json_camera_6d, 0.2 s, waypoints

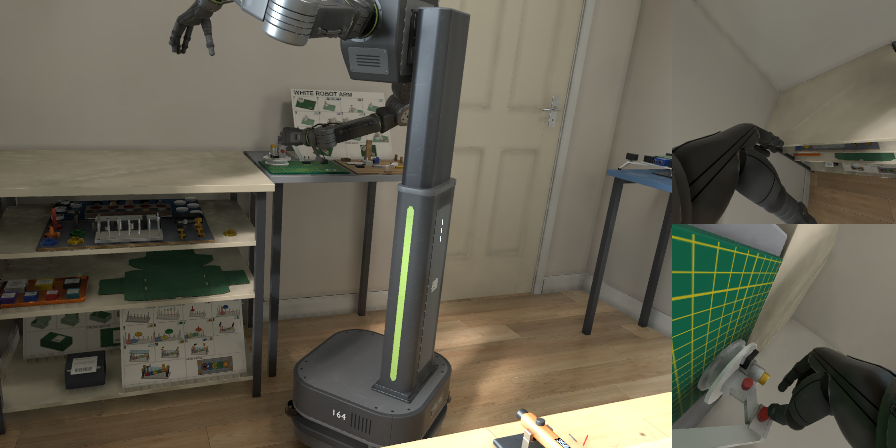R -183 -300 2006, -33 -12 94, -94 3 -33, 9, tips 12 24 105, 13 55 105, 5 37 62, -9 34 56, -18 33 50. L -344 -427 1369, -6 96 29, 86 20 -46, 81, tips 13 10 103, 18 -89 104, 3 -90 105, -11 -90 102, -24 -88 86. Base. Camera 1205, 6 -96 -29
{"right": {"position": [-0.183, -0.300, 2.006], "rotation": [-0.011, 0.992, 0.128, -0.945, 0.032, -0.326], "gripper": 0.009, "thumb": [0.012, 0.024, 0.105], "index": [0.013, 0.055, 0.105], "middle": [0.005, 0.037, 0.062], "ring": [-0.009, 0.034, 0.056], "little": [-0.018, 0.033, 0.050]}, "left": {"position": [-0.344, -0.427, 1.369], "rotation": [0.500, -0.222, 0.837, 0.864, 0.196, -0.464], "gripper": 0.081, "thumb": [0.013, 0.010, 0.103], "index": [0.018, -0.089, 0.104], "middle": [0.003, -0.090, 0.105], "ring": [-0.011, -0.090, 0.102], "little": [-0.024, -0.088, 0.086]}, "base": [0.000, 0.000, 0.000]}

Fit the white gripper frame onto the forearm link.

{"right": {"position": [-0.182, -0.300, 2.004], "rotation": [-0.011, 0.992, 0.129, -0.944, 0.032, -0.327], "gripper": 0.009, "thumb": [0.013, 0.024, 0.105], "index": [0.013, 0.055, 0.105], "middle": [0.005, 0.036, 0.062], "ring": [-0.009, 0.034, 0.056], "little": [-0.017, 0.033, 0.050]}, "left": {"position": [-0.344, -0.427, 1.368], "rotation": [0.500, -0.223, 0.837, 0.864, 0.196, -0.464], "gripper": 0.081, "thumb": [0.013, 0.010, 0.103], "index": [0.018, -0.089, 0.104], "middle": [0.003, -0.090, 0.105], "ring": [-0.011, -0.090, 0.102], "little": [-0.024, -0.088, 0.086]}, "base": [0.000, 0.000, 0.000]}
